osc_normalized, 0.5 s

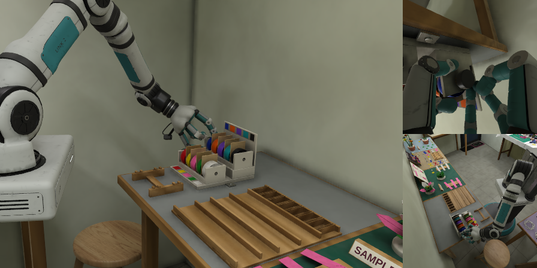R 575 399 75, 80 -24 -54, 59 22 78, 30, tips 0 -43 148, 26 -8 109, 8 10 147, -6 12 148, -26 -9 108. Base. Camera 300 -808 448, 19 94 -28, 98 -18 4

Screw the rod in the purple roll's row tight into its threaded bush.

[-0.120, 0.041, 0.098, 0.006, 0.030, 0.000, 0.65, 0.000, 0.012, -0.007, 0.000, 0.000, 0.000, 0.000, 0.000, 0.000, -0.012, -0.021, -0.008, 0.000, 0.000, 0.000, 0.000, 0.000, 0.000]
